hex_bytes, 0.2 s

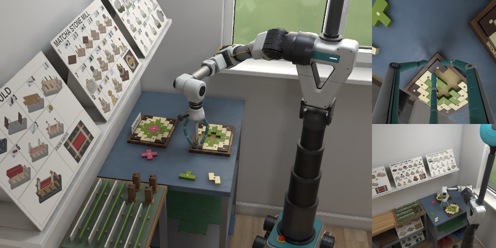R 47 1273 1764, 3 100 0, -2 0 100, 39, tips 0 -26 199, 22 13 199, -23 13 199. Base. Camera 2198, 0 55 83, 100 0 0

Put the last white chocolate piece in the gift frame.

72261A80880D8059E9C50800800800800800800800800800800800800
